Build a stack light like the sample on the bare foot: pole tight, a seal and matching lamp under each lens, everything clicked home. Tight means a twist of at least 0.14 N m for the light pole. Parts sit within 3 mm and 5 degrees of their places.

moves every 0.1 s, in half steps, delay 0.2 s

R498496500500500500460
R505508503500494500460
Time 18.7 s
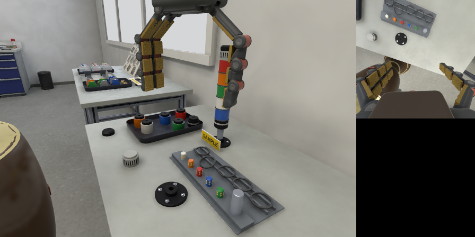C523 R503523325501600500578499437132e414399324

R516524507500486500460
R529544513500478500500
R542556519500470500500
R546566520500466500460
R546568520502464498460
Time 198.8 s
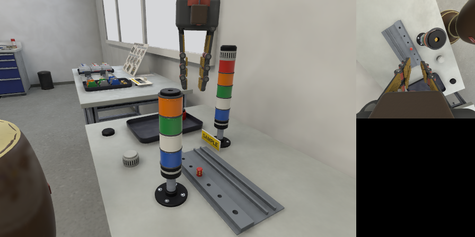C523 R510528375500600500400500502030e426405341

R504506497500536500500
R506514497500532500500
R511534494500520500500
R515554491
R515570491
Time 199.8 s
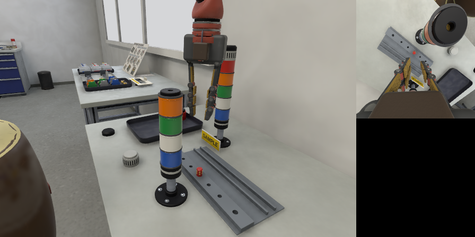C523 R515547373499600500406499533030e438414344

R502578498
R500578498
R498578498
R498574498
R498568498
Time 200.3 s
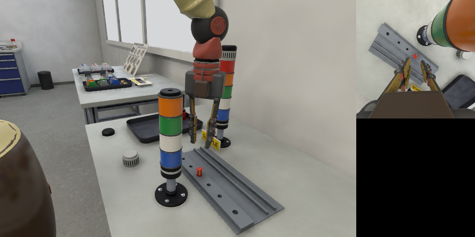C523 R516568373499600500406499533030e448423348

R498554500
R498530500
hold
hold
hold
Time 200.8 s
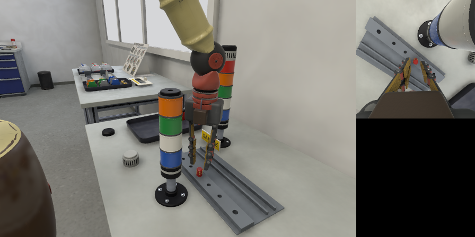C523 R516584373499600500406499533030e456432350

hold
R500512500
R500526498
R498534498
R498528498
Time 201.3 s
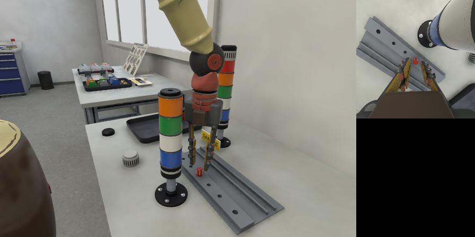C523 R517585373500600500406500533030e457434350

R498514500
hold
R498496500
R496496499500500500470
hold
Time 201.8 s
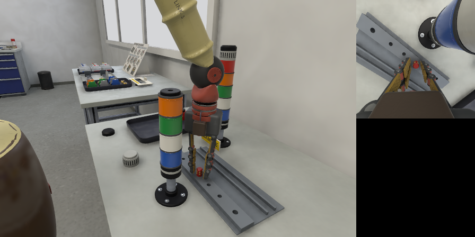C523 R517591373500600500406500533030e459437351

hold
hold
hold
hold
hold
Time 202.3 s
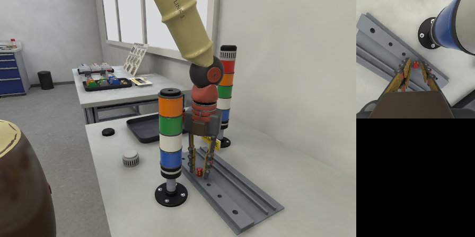C523 R516591373500600500406500533026e459437351

hold
hold
hold
R498492500
R498472500
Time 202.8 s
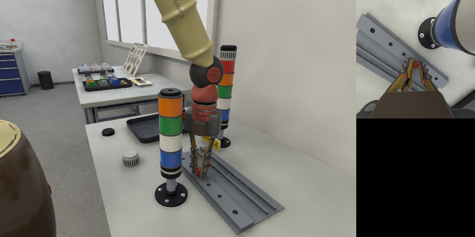C523 R516591373500600500406500533016e459437351

R498446500
R498412500
R498392498
R500378498
R497378496
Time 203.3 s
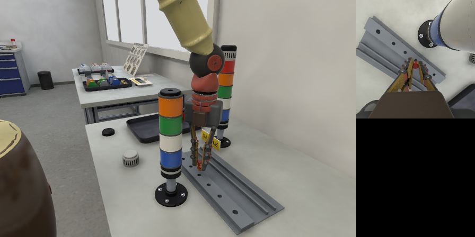C523 R516579373500600500406500533016e452427349

R499376496
R499378492
R498376488
R496376487
R495382483
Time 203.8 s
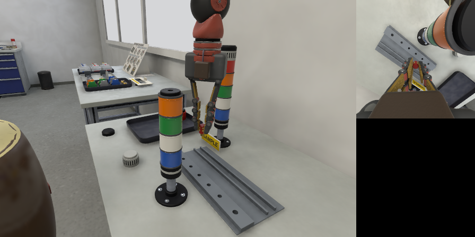C523 R516549372501600500406500533016e438413343

R494394479
R496420476500492500500
R496448480500484500500
R498474486498472502500
R497486492498464502500
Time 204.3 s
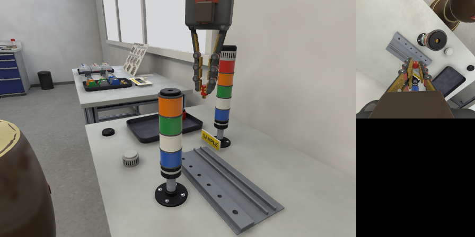C523 R515525367501600501405500530016e427405338

R497492494500460500500
R495492495502460500500
R495490493500460500500
R495492493500460500500
R497492492500460500500
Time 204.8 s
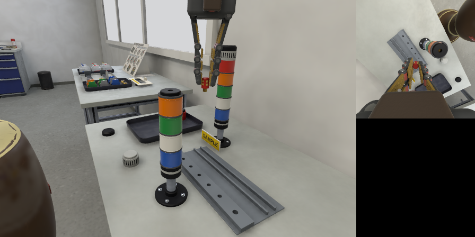C523 R515522365500600500400500499016e427404337

R496494489500460500500
R493492485500460500500
R491490483500460500500
R489488486500460500500
R489488486500460500500
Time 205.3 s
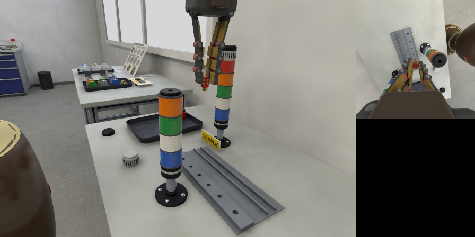C523 R515521362499600500406500465016e425404336

R488488488500460500500
R488490488500460500500
R486490488500458500500
R484488491500458500500
R482486493500460500500
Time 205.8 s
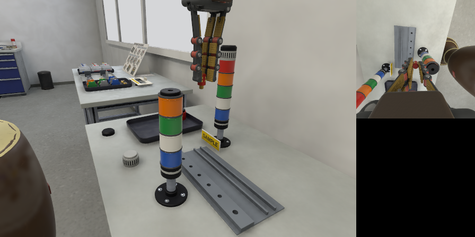C523 R513519359500600500422500437016e423403335

R482488493500460500500
R481488493500460500500
R481488493502460500500
R479486496502460500500
R477488496500460500500
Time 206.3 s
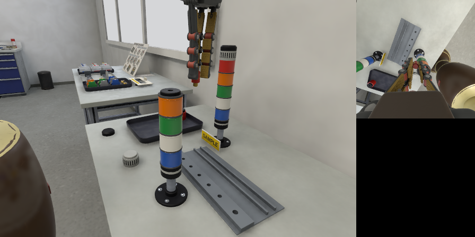C523 R509517357500600500452499412016e418401333

R475488498500460500500
R473486499500460500500
R472486501500460500500
R472486501500460500500
R474488503500460500500
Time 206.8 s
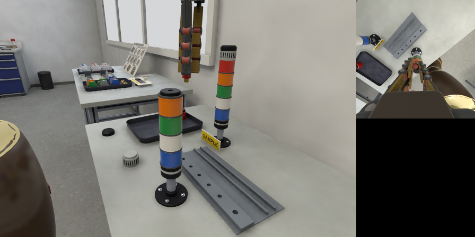C523 R504515356500600500482500402016e414399332

R476490500500460502500
R478494502500460502500
R482500501500462500500
R484514501500474500500
R486524501500486500500
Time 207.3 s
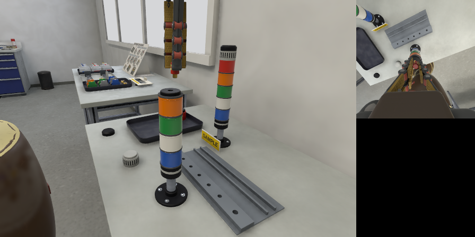C523 R498512357499600500517500401016e408398331

R490520500
hold
hold
hold
R498508498
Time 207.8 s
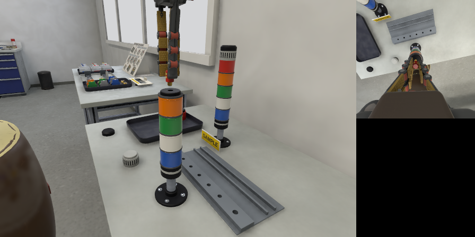C523 R496517357499600500530500404016e408398331

R498518498
R498524498
R498522498
R496522499
R496520499
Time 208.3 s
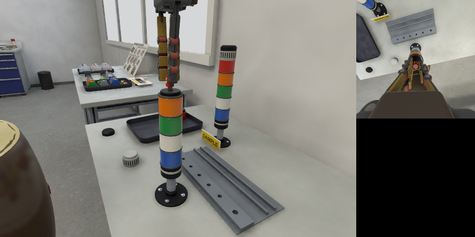C523 R496520357499600500529500404016e410399332

R494518499
R496518499500500500500
hold
hold
hold
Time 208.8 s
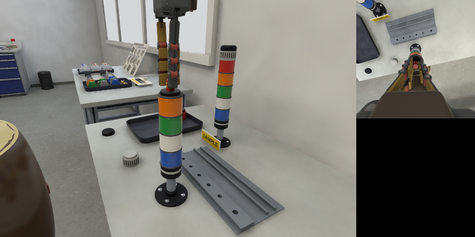C523 R496522357500600500529500404016e411399332

R493520497
hold
R496520499
hold
hold
hold
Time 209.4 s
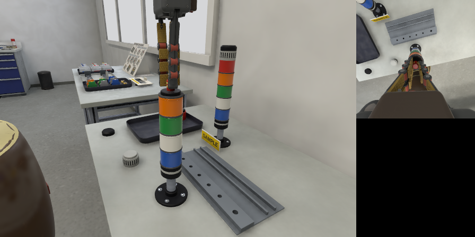C523 R496522357501600500529500404015e411399332

R496506499
R496494499
R496492499
hold
hold
R496492499500500500510
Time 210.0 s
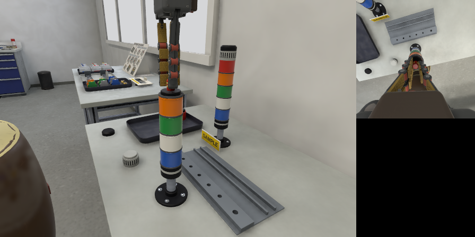C523 R496522357500600499529499404015e410399332

hold
hold
hold
hold
hold
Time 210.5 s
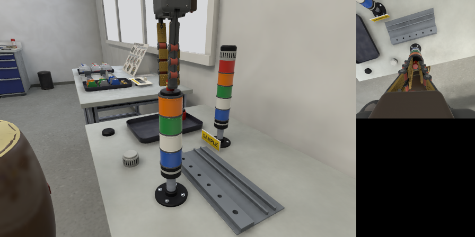C523 R496522357500600500529500404017e410399332

R498486500
R498462500
R500448520502500500534
R499452553
R501476585
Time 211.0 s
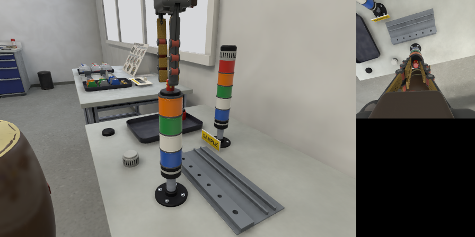C523 R496519357500600499529500404026e409398331

R505504605
R505528609
R503540609
R503544605
R502546603502500500500
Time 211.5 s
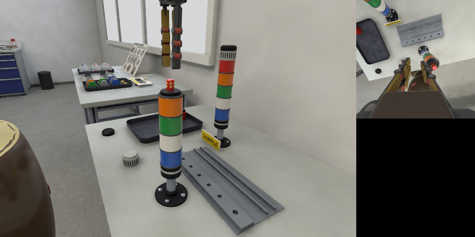C523 R497515378500600499529500404034e413400338

R502548601
R502550601
R504552601
R504552601502500500500
R504554601
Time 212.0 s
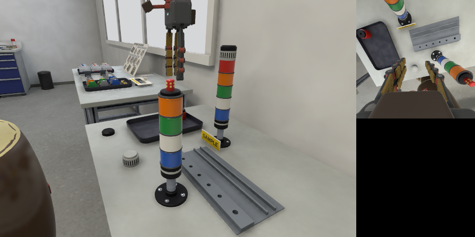C523 R499527404500600499529499404060e424407352

R504554601
R504552601
R504552601
R504552601
R504554599
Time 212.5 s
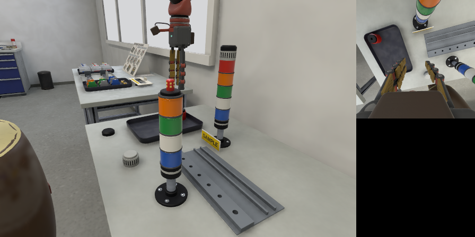C523 R500542432499600499529499404060e435421373

R506554599
R506554599
R506554599
R506554601
R506554601
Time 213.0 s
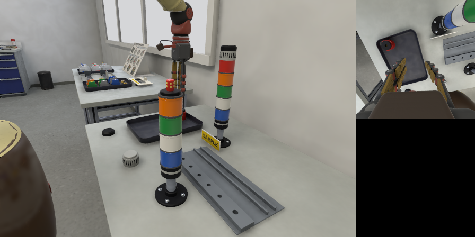C523 R501556458499600499529499404060e441438390

R506554599
R504554593
R505558584
R503558562
R502558534
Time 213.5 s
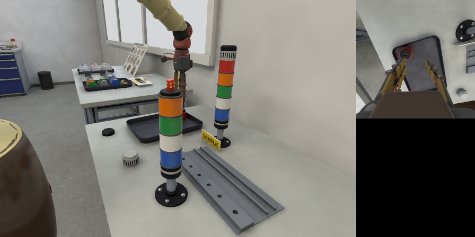C523 R503569483499600499529499404060e445462407

R504540509
R502520498
hold
hold
hold
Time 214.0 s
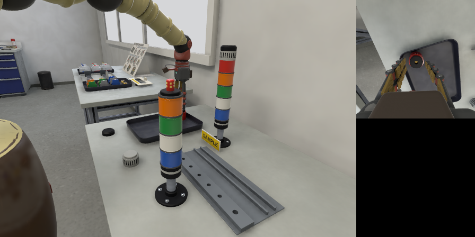C523 R503580490500600500529500404060e446472410

hold
hold
R501496496
R503496493
hold
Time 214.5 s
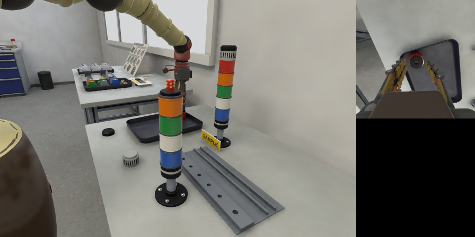C523 R503580490500600500529500404060e446472410

hold
hold
R499506496
R497516494
R497522494
R499520496
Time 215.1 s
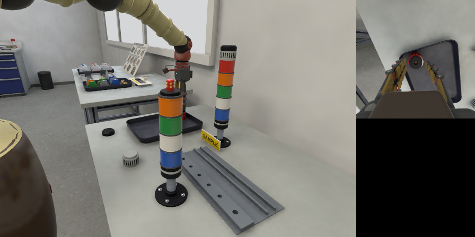C523 R503580490500600500529500404060e446472410

hold
hold
R500494498
R499496496500500500460
R499498496500500500460
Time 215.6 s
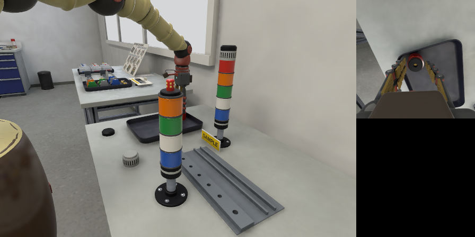C523 R503585490500600500529500404060e447474410

R499496496500500500460
hold
R500494498500500500460
R500496498500500500460
R500496498500500500490
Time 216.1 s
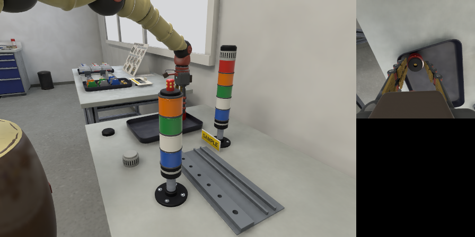C523 R503585490500600500529500404049e447475410

R499496496500500500490
R499492496502500500490
R499472494
R498446490
R499418472
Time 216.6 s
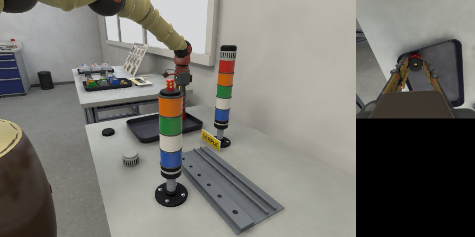C523 R503585490500600500529500404043e446473410

R497408448
R496410421
R495420405
R496430397
R496432397
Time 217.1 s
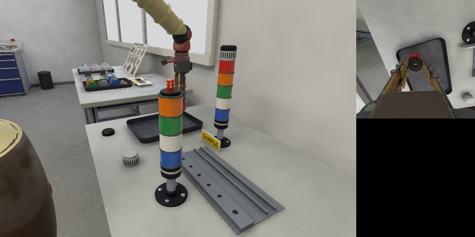C523 R503566479501600501529501404043e443450399

R496432397
R496430397
R495432395
R495430395
R493432396
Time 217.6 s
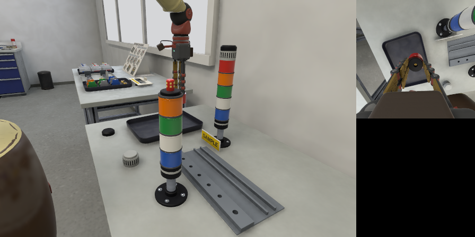C523 R501549454500600501529501404043e438429382

R496430397
R496432397
R496432397
R493432396
R494432397
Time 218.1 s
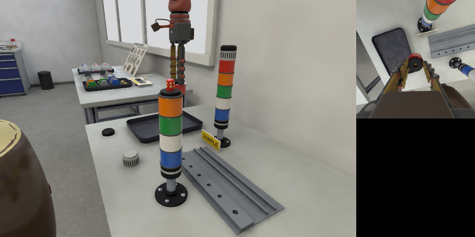C523 R500533428500600501529501404043e429413363

R494430397
R496432397
R495432395
R495434395
R493436396
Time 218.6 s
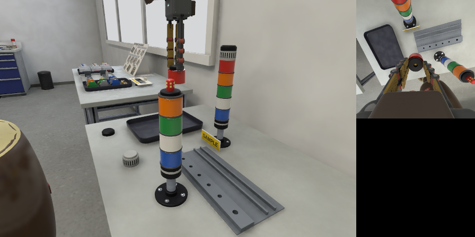C523 R499518405500600501529501404043e421405350

R495440393
R494444389
R494450387
R494464387
R493480394
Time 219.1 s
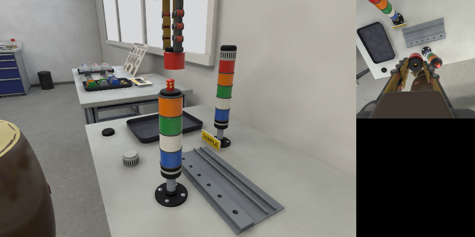C523 R497504379500600501529501404043e409398336

R496508421
R496528456
R499528484
hold
R498498498
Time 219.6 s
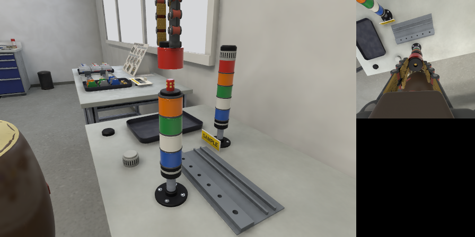C523 R496503357500600500529500404043e404396330

hold
hold
hold
hold
R496496503
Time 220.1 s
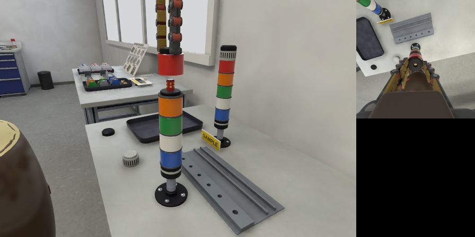C523 R496504357500600500529500404043e403396330

hold
hold
hold
R496516499
R496536499
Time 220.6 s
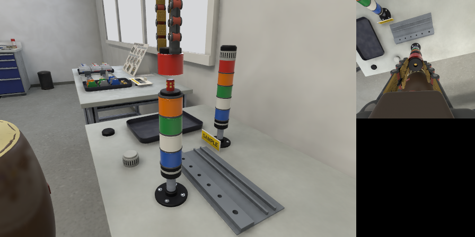C523 R496504357500600500529500404043e403396330

R496546499
R498540500
R498532498
R496528499
R498524498
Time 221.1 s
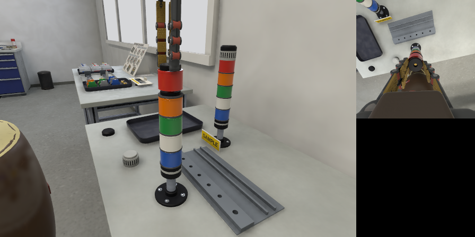C523 R496513357499600500529500404043e406398331

R496526499
R496528499
hold
hold
R496508499
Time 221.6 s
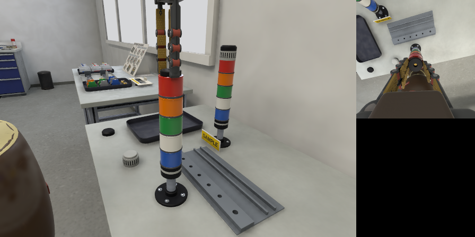C523 R496515357501600500529500404043e408398331

R496496499
R496492499
hold
hold
hold
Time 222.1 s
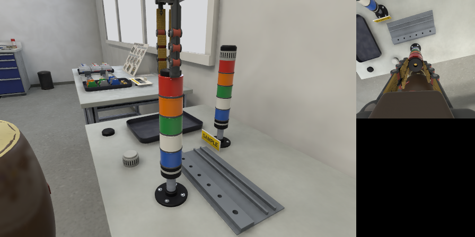C523 R496515357500600500529500404043e407398331

R498492498500500500510
R498492500500500500509
hold
hold
hold
hold
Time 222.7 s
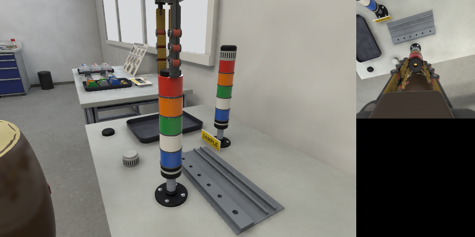C523 R496515357500600500529500404043e407398331

hold
hold
R498486500
R498464500
R504454522500500500518
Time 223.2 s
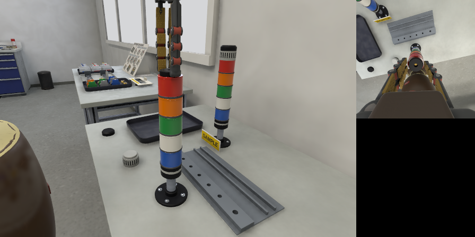C523 R496515357500600500529500404052e407398331

R516462554
R525488585
R532514598
R520542590
R501564571
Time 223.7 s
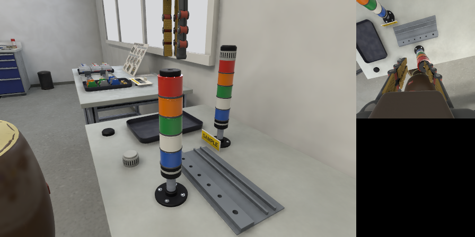C523 R501509372500600499529499404057e412399336

R474580549
R451586535
R436586526
R429586521
R428584517
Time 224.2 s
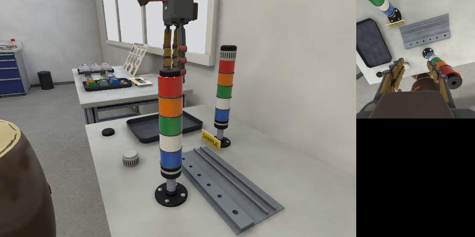C523 R495529385500600499529499404070e418403343

R426584515
R425582513
R425580513
R425580513
R425582511
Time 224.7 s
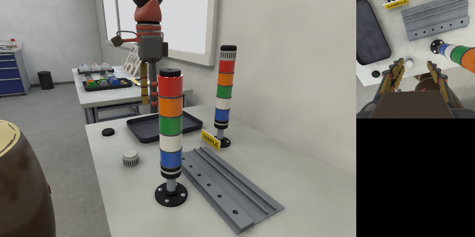C523 R477550390500600499529499404070e417407348

R435582510
R446582508
R462580505
R474576503
R486568501
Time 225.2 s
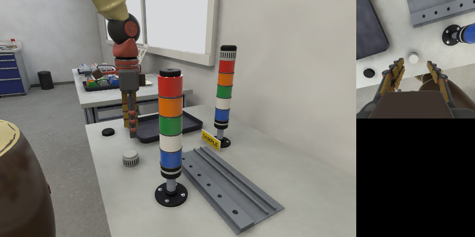C523 R462572393500600499529499404070e421414356

R489560498
R495540497
R498516498
hold
R500496498
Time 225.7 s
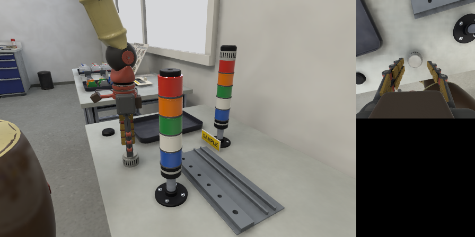C523 R460585393500600500529500404070e427422363

hold
hold
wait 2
R502498498
hold
hold
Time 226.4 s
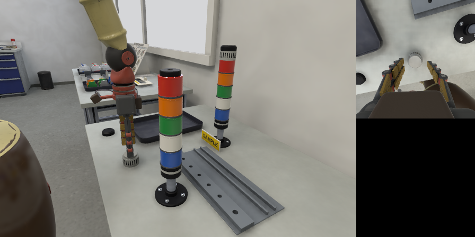C523 R460585393500600500529500404070e427422363

hold
R498508500
R498520502
R498528500
R500526500
R500516498
